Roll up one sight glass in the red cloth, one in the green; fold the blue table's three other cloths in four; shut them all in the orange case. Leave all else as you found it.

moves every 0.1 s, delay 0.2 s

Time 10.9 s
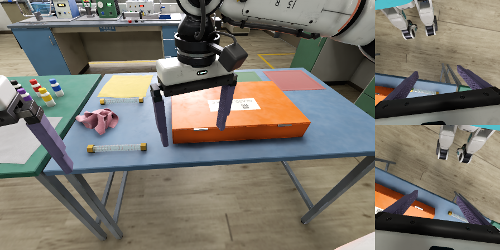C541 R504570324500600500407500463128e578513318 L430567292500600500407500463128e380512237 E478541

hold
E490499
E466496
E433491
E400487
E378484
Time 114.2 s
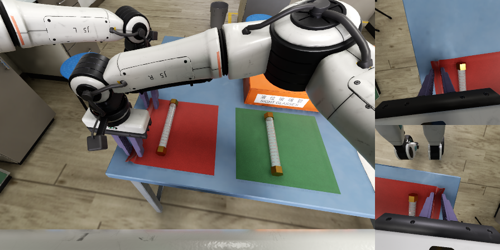C555 R463613308500600500401500514025e536529302 L470613352500600501599500485022e417525302 E500555

R500503500499500499490
R500503500500500500490
hold
hold
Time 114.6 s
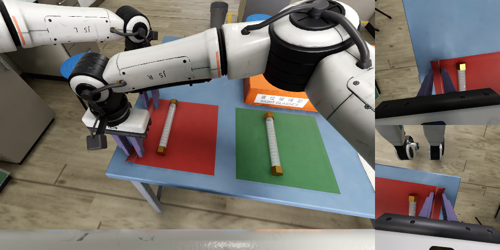C555 R463613308500600500401500514025e536529302 L470613352500600500599500485025e417525302 E500555

R501504500499500500503
R501504500499500500496 L499505499500500500492
R500503500
R500503500500500499500
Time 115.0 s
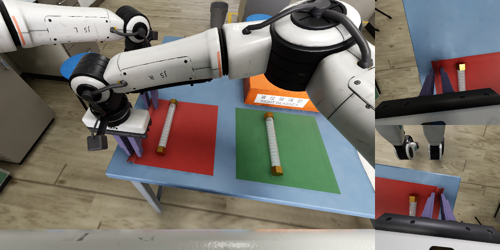C555 R463613308499600500401499514018e536529302 L470613352500600500599500485018e417525302 E500555

R500504500 L499506500
R500504500500500500490
hold
R501503500500500500497 L500505500500500500497
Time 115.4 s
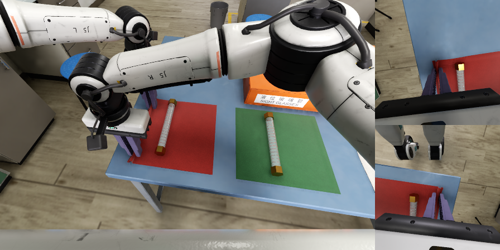C555 R463613308500600500401500515012e536529302 L470613352500600500599500485011e417525302 E500555

hold
R501504500
R501504500499500499500
hold
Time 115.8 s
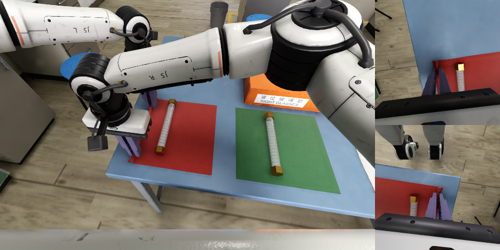C555 R463613308499600501401499515008e536529302 L470613352500600501599500485008e417525302 E500555

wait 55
R501503500
L500504499499500500500
R501501500 L500503499
R502500500 L501501499
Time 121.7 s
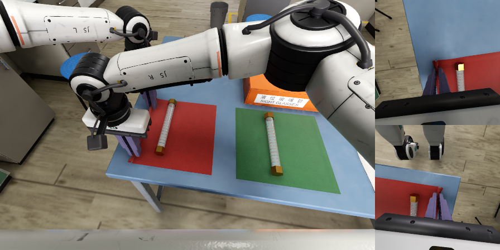C555 R463613308500600500401500515008e536529302 L470613352500600501599500485008e417525302 E500555

R503497500 L502498499
R504493499 L503495499
R505490499 L505491499
R506490499 L507489499500499500500
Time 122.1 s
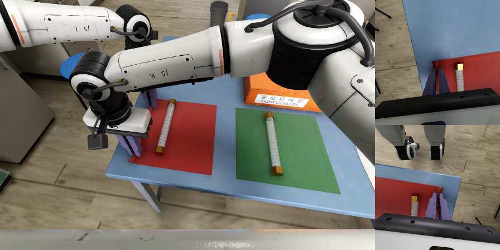C555 R464611307500600500401500514008e537528302 L470612351500600500599500485008e418524302 E500555

R508489499500500501500 L508489499500499501500
R509489499500499503500 L509489499500500502500
R510489499501500504500 L510489498500500504500
R511490498501500505500 L511490498501500506500
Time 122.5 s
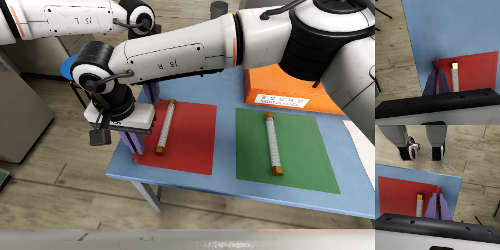C555 R467607307499600500401499514008e540526303 L473608351499600500599501486008e419522302 E500555

R512491498500500506500 L512491499501500507500
R512493498500500507500 L513493499501500507500
R512495498501500508500 L513495498501500508500
R513497498501500508500 L512497498501500508500
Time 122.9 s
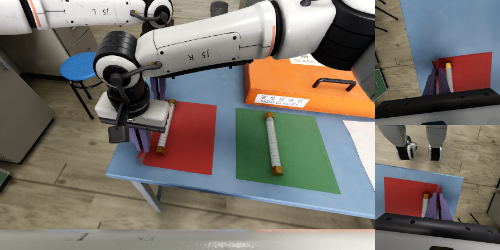C555 R472603306490600501401490514008e551523305 L478603350490599501599510486008e427519304 E500555

R513499499501500509500 L512499498501500509500
R511501499501500509500 L511501498501500510500
R511502499501500509500 L511502498502500510500
R510503499501500509500 L510503499502500509500
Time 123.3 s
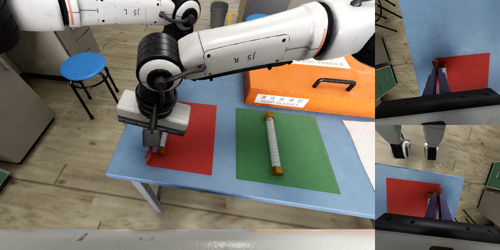C555 R477602305477597503404477514008e565523305 L484602349477597502596523486008e438518305 E500555

R509504499501500509500 L509504499501500509500
R508505499501500509500 L508505499501501509500
R507505499501500509500 L507505499502501509500
R506505498501500507500 L506505499502500508500
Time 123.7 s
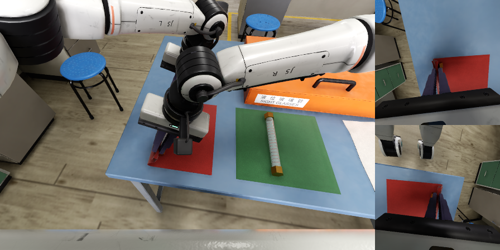C555 R482603305462592505408462513007e581528303 L488604348462592505591538487008e455521304 E500555

R504504499501500505500 L504504500501500505500
R503503500500500503500 L503502500500500503500
R501501500500500502500
hold
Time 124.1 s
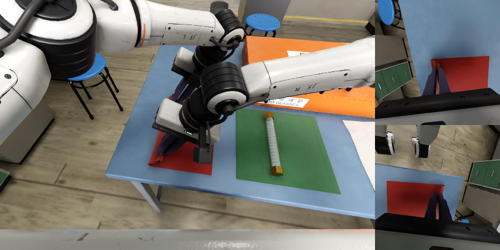C555 R484605304454589506412454513007e588532300 L490605348454589506588546487008e463525302 E500555

hold
hold
hold
R500500500500500500514
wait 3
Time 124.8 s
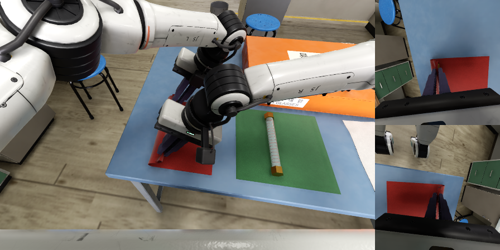C555 R484605304454588506412453513007e589532300 L490606348454588506587547487008e463525302 E500555

hold
hold
R500500500500500500522
hold
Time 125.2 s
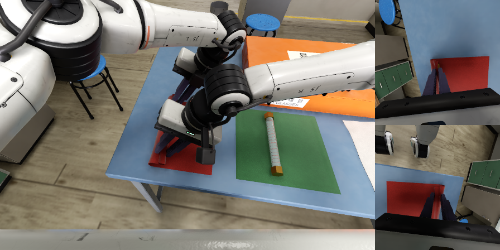C555 R484605304454588506412453513021e589532300 L490606348454588506588547487008e463525302 E500555

hold
hold
hold
hold
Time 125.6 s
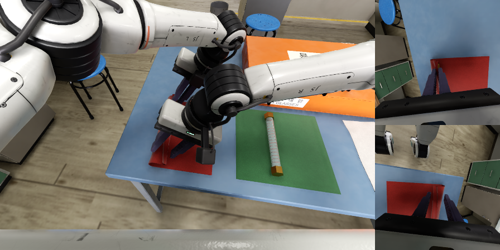C555 R484605304454588506412453513043e589532300 L490606348454588506588547487008e463525302 E500555

hold
hold
hold
hold
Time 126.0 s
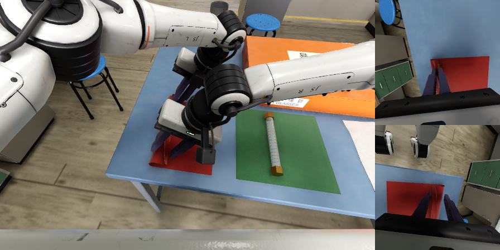C555 R484605304454588506412453513043e589532300 L490606348454588506588547487008e463525302 E500555

hold
L500500500500500500507
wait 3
L500500500500500500514
hold
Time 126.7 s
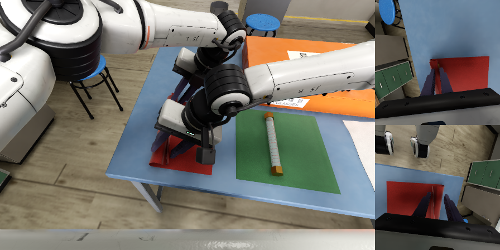C555 R484605304454588506412453513043e589532300 L490606348454588506588547487015e463525302 E500555

hold
hold
L500500500500500500515
hold
